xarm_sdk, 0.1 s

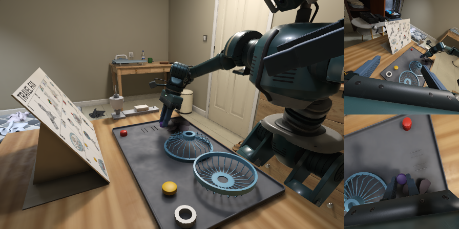R 416 -195 59, 31 1 -95, 5 -100 0, 26. L 412 286 348, 51 -74 -44, -79 -60 9, 110. Base. Camera 632 473 362, -33 -87 -36, -94 35 2
right.set_servo_cartesian([416.4, -194.9, 58.9, 179.9, -18.1, 2.9])
right.set_gripper_position(198)
left.set_servo_cartesian([411.9, 285.8, 347.8, 168.6, -63.5, -42.6])
left.set_gripper_position(850)
base.move(0.0, 0.0, 0.0)

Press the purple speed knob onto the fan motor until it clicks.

right.set_servo_cartesian([412.4, -223.9, 71.9, 179.9, -18.1, -5.8])
right.set_gripper_position(121)
left.set_servo_cartesian([412.0, 285.4, 347.8, 168.6, -63.5, -42.6])
base.move(-0.1, 0.0, 0.0)
